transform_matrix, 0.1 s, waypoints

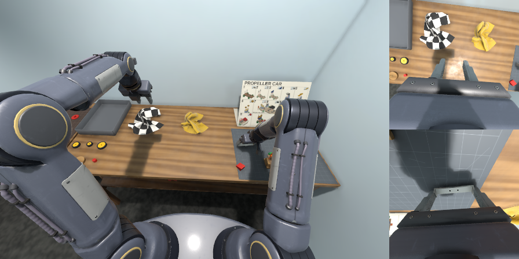R 585 -286 23, 37 5 -93, -14 99 0, 95. L 569 254 331, 41 0 -91, 0 -100 0, 43. Base. Camera 52 3 728, 66 3 -75, 5 -100 0
right matrix: -0.918 -0.137 0.371 0.585 -0.127 0.991 0.050 -0.286 -0.374 -0.001 -0.927 0.023; gripper: 0.095
left matrix: 0.914 0.001 0.406 0.569 0.001 -1.000 -0.001 0.254 0.406 0.001 -0.914 0.331; gripper: 0.043
base: 0.000 0.000 0.000

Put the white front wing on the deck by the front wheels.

right matrix: -0.894 -0.269 0.358 0.586 -0.273 0.961 0.041 -0.295 -0.355 -0.061 -0.933 0.059; gripper: 0.093
left matrix: 0.914 0.001 0.407 0.568 0.002 -1.000 -0.001 0.255 0.407 0.001 -0.914 0.331
